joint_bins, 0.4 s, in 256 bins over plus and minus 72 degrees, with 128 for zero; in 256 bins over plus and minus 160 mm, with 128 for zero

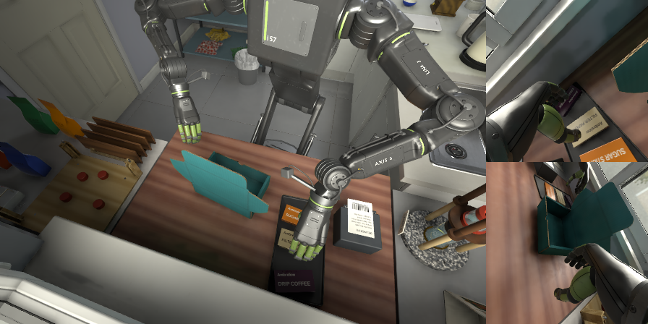R joints 59 68 -82 125 57 -42 3, 401 -199 134, 16 -8 -98, 54 84 1, 58, tips 15 10 125, 21 83 125, 4 83 125, -12 84 122, -28 86 110. L joints 69 55 -89 96 41 -54 66, 551 284 112, 1 0 -100, -99 -12 -1, 69, tips 15 -4 124, 21 -89 125, 4 -89 125, -13 -89 122, -28 -91 109. Torso joints 459. Base. Camera 782 246 770, -47 -29 -83, -50 86 -1

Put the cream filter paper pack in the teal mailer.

128 128 128 128 128 128 128 154 128 128 128 128 128 128 128 128 128 128 128 128 128 128 128 128 128 128 128 128 128 128 184 128 128 128 128 128 128 128 128 128 128 128 128 128 128 128 128 128 128 128
